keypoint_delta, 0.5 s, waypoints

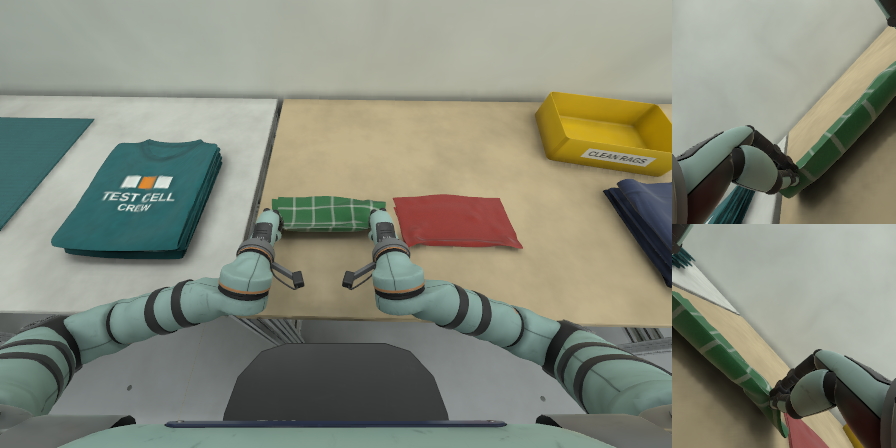R 84 483 305, 0 85 53, 0 -53 85, 0, tips 13 33 105, 18 40 105, 3 39 105. L -129 485 306, 0 85 53, 0 53 -85, 0, tips 13 -32 105, 18 -41 105, 3 -40 104. Base. Head 0 52. Camera 529, 0 84 54, 100 0 0

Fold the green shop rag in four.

R502452525500498505500497504t505533481i497479488m502489493 L500452525499498504499497504t505465480i496522487m501509494 B500500500 E500499
